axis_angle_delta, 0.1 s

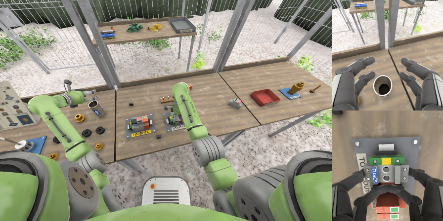R 527 -73 45, 0 0 -100, 97 24 0, 76, tips 18 -48 146, 18 44 145, -18 5 138, -18 -5 138. L 586 467 213, 82 -6 -57, -9 -100 -1, 54, tips 18 35 147, 18 -35 146, -18 -35 146, -18 35 147. Base. Head 0 54. Camera 103 2 711, 58 0 -81, 0 -100 0

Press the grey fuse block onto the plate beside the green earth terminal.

right position: -0.3 -0.1 -1.6; rotation: -0.76 0.65 -0.06 0.8; gripper: 6.1; thumb: 0.0 5.8 -2.2; index: 0.0 -7.0 -3.6; middle: 0.0 -3.0 -2.2; ring: 0.0 3.0 -2.2
left position: 0.1 0.0 0.0; rotation: 0.26 0.96 0.02 0.1; gripper: 5.4; thumb: 0.0 0.0 0.0; index: 0.0 0.0 0.0; middle: 0.0 0.0 0.0; ring: 0.0 0.1 0.0
base: 0.0 0.0 0.0
